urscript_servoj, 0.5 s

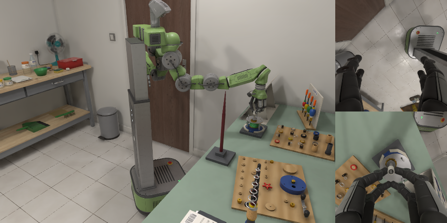R joints 27 26 55 29 55 -141 -69, 567 -446 157, 0 0 -100, -12 99 0, 11, tips 18 -13 146, 18 14 146, -18 5 146, -18 -7 146. L joints 99 -59 95 78 117 152 107, 37 472 124, 0 0 -100, 0 -100 0, 126, tips 18 74 147, 18 -74 147, -18 -74 147, -18 74 147. Torso joints 698. Base. Camera -380 -1670 820, 25 88 -41, 96 -29 -3
servoj([0.4724, 0.4550, 0.9519, 0.5067, 0.9610, -2.4680, -1.2063]) # right
rq_move(233) # right
set_thumb([0.018, -0.013, 0.146]) # right
set_index([0.018, 0.014, 0.146]) # right
set_middle([-0.018, 0.005, 0.146]) # right
set_ring([-0.018, -0.007, 0.146]) # right
servoj([1.7322, -1.0262, 1.6646, 1.3549, 2.0354, 2.6498, 1.8743]) # left
rq_move(0) # left
set_thumb([0.018, 0.074, 0.147]) # left
set_index([0.018, -0.074, 0.147]) # left
set_middle([-0.018, -0.074, 0.147]) # left
set_ring([-0.018, 0.074, 0.147]) # left
set_torso([0.698])
set_base([0.000, 0.000, 0.0000])

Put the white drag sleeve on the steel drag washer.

servoj([0.4719, 0.4532, 0.9286, 0.5213, 0.9434, -2.4452, -1.2226]) # right
rq_move(255) # right
set_thumb([0.018, -0.005, 0.143]) # right
set_index([0.018, 0.002, 0.141]) # right
set_middle([-0.018, -0.007, 0.140]) # right
set_ring([-0.018, 0.004, 0.141]) # right
set_base([0.000, 0.000, -0.0001])
